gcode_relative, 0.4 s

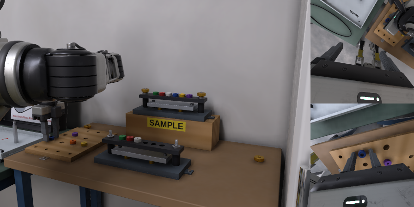R 474 40 17, 0 0 -100, 94 -34 0, 38. L 367 168 244, 0 0 -100, 0 -100 0, 110. Base. Camera -471 -427 347, 97 9 -21, 9 -100 0

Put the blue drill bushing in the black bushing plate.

T1 G91 G1 X0.0 Y0.0 Z0.0 A0.0 B0.0 C0.0 S0.0
